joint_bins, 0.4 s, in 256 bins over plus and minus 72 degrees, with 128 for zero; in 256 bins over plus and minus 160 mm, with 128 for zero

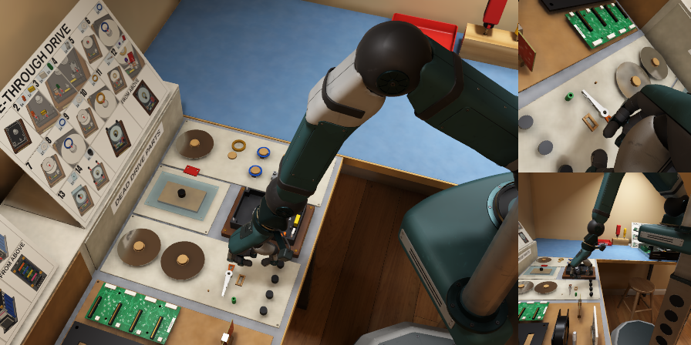R joints -64 48 116 -5 0, 248 416 53, -13 -26 -96, 42 86 -29, 9, tips 18 30 106, 18 64 108, 6 44 74. Torso joints 740. Base. Camera -340 606 1145, 59 -19 -79, -31 -95 0

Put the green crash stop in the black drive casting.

118 137 122 112 127 25 128 128 128 128 128 128 128 128 128 128 128 128 128
